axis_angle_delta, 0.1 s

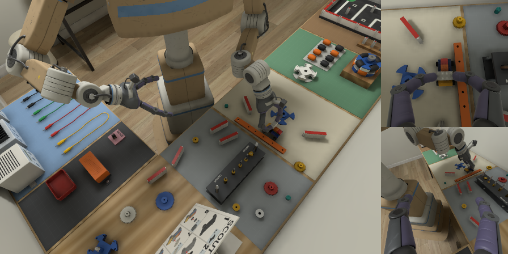R 304 -117 239, -15 82 -55, 98 8 -16, 126, tips 0 -74 146, 0 74 147. L 427 265 52, 45 25 -86, 49 -87 0, 27, tips 0 23 130, 0 -21 130. Base. Camera 830 -109 865, -52 7 -85, 26 96 -8

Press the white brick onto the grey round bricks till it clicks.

right position: 0.0 0.0 0.0; rotation: -0.99 0.09 0.05 0.1
left position: 0.2 -0.1 -0.2; gripper: 1.3; thumb: 0.0 -0.4 -0.2; index: 0.0 0.6 -0.2
base: 0.0 0.0 0.0
